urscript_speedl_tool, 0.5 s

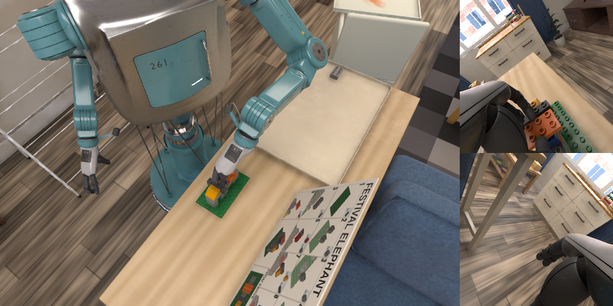R -483 963 488, 0 100 0, -17 0 -98, 96, tips 15 -12 123, 21 106 124, 4 106 125. L -37 789 404, -10 99 8, 55 -1 83, 16, tips 17 -25 107, 18 -67 109, 7 -45 62. Base. Camera 1658, -2 86 51, 100 3 0

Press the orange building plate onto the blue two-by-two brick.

speedl(in_tool([0.000, 0.000, 0.000, 0.00, 0.00, 0.00]), a=5) # right
rq_move(0) # right
set_thumb([0.000, 0.000, 0.000]) # right
set_index([0.000, 0.000, 0.000]) # right
set_middle([0.000, 0.000, 0.000]) # right
speedl(in_tool([0.000, 0.000, 0.006, 0.02, 0.02, -0.01]), a=5) # left
rq_move(253) # left
set_thumb([0.000, 0.000, 0.000]) # left
set_index([0.000, 0.000, 0.000]) # left
set_middle([0.000, 0.000, 0.000]) # left
set_base([0.000, 0.000, 0.000])
